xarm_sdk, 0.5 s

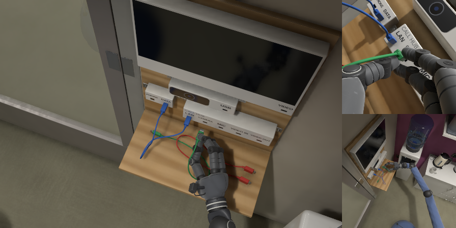R 944 288 159, -11 99 8, 61 1 79, 0, tips 0 -10 175, 15 13 178, -15 1 176. Base. Camera 804 -199 1398, 4 43 -90, 100 -8 1
arm.set_servo_cartesian([944.0, 288.2, 159.3, 84.6, -37.4, -170.1])
arm.set_gripper_position(0)
arm.move_thumb(0.0, -9.9, 174.7)
arm.move_index(15.2, 13.1, 178.5)
arm.move_middle(-15.2, 0.5, 176.2)
base.move(0.0, 0.0, 0.0)

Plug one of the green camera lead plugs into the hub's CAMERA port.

arm.set_servo_cartesian([942.8, 290.1, 159.8, 84.6, -37.3, -170.1])
arm.move_thumb(0.0, -3.0, 171.4)
arm.move_index(15.2, 3.0, 174.4)
arm.move_middle(-15.2, -4.4, 173.5)
